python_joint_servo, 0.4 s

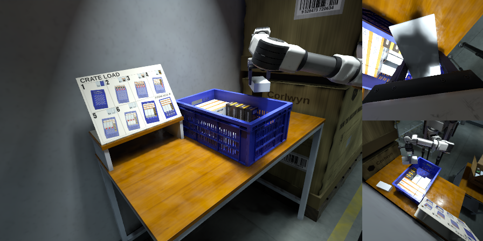R joints -56 104 76 113 71 97 -13, 671 -23 1090, 0 0 -100, -73 -68 0, 73. Torso joints 683. Base. Camera 117 889 1327, 75 -54 -39, -61 -79 -9
arm.servo_j([-0.975, 1.818, 1.329, 1.969, 1.246, 1.689, -0.220])
arm.gripper.move(0.073)
torso.move(0.683)
base.move(0.000, 0.000, 0.000)

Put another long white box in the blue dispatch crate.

arm.servo_j([-1.150, 1.799, 1.398, 1.854, 1.303, 1.667, -0.329])
arm.gripper.move(0.068)
